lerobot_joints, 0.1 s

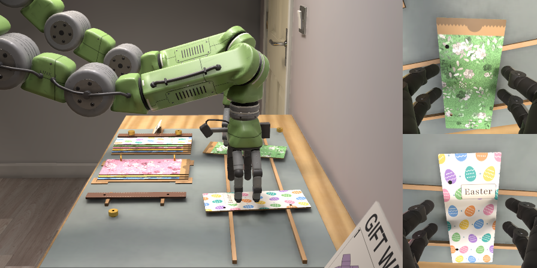R joints 0 36 22 47 131 132 37, 649 -197 861, 0 0 -100, -8 100 0, 95, tips 18 -55 147, 18 55 147, -18 55 147, -18 -56 147. L joints -5 45 3 59 129 135 31, 652 147 860, 0 0 -100, 23 97 0, 82, tips 18 49 147, 18 -49 147, -18 -49 147, -18 49 147. Torso joints 680. Base. Camera 575 -1206 1289, -1 95 -30, 100 1 -1
{"right_j1.pos": -0.1, "right_j2.pos": 36.3, "right_j3.pos": 21.7, "right_j4.pos": 46.9, "right_j5.pos": 131.5, "right_j6.pos": 132.2, "right_j7.pos": 37.0, "right_grip.pos": 75, "right_thumb_x.pos": 18.5, "right_thumb_y.pos": -55.2, "right_thumb_z.pos": 146.7, "right_index_x.pos": 18.4, "right_index_y.pos": 55.4, "right_index_z.pos": 146.9, "right_middle_x.pos": -18.4, "right_middle_y.pos": 55.4, "right_middle_z.pos": 146.9, "right_ring_x.pos": -18.4, "right_ring_y.pos": -55.9, "right_ring_z.pos": 146.6, "left_j1.pos": -5.0, "left_j2.pos": 45.2, "left_j3.pos": 2.7, "left_j4.pos": 58.6, "left_j5.pos": 129.5, "left_j6.pos": 135.2, "left_j7.pos": 31.5, "left_grip.pos": 65, "left_thumb_x.pos": 18.4, "left_thumb_y.pos": 49.1, "left_thumb_z.pos": 146.6, "left_index_x.pos": 18.4, "left_index_y.pos": -48.5, "left_index_z.pos": 146.9, "left_middle_x.pos": -18.4, "left_middle_y.pos": -48.5, "left_middle_z.pos": 146.9, "left_ring_x.pos": -18.4, "left_ring_y.pos": 48.5, "left_ring_z.pos": 146.9, "t1.pos": 679.6, "forward.pos": 0.0, "left.pos": 0.0, "turn_left.pos": 0.0}

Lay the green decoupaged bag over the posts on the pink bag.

{"right_j1.pos": -0.1, "right_j2.pos": 36.4, "right_j3.pos": 21.6, "right_j4.pos": 46.8, "right_j5.pos": 131.6, "right_j6.pos": 132.1, "right_j7.pos": 37.1, "right_grip.pos": 76, "right_thumb_x.pos": 18.4, "right_thumb_y.pos": -55.4, "right_thumb_z.pos": 146.7, "right_index_x.pos": 18.4, "right_index_y.pos": 55.8, "right_index_z.pos": 146.8, "right_middle_x.pos": -18.4, "right_middle_y.pos": 56.0, "right_middle_z.pos": 146.9, "right_ring_x.pos": -18.4, "right_ring_y.pos": -56.6, "right_ring_z.pos": 146.8, "left_j1.pos": -5.1, "left_j2.pos": 46.8, "left_j3.pos": 1.1, "left_j4.pos": 56.7, "left_j5.pos": 131.8, "left_j6.pos": 131.8, "left_j7.pos": 33.8, "left_grip.pos": 65, "left_thumb_x.pos": 18.4, "left_thumb_y.pos": 49.1, "left_thumb_z.pos": 146.6, "left_index_x.pos": 18.4, "left_index_y.pos": -48.9, "left_index_z.pos": 146.9, "left_middle_x.pos": -18.4, "left_middle_y.pos": -48.8, "left_middle_z.pos": 146.9, "left_ring_x.pos": -18.4, "left_ring_y.pos": 48.9, "left_ring_z.pos": 146.8, "t1.pos": 679.6, "forward.pos": 0.2, "left.pos": 0.1, "turn_left.pos": 0.0}
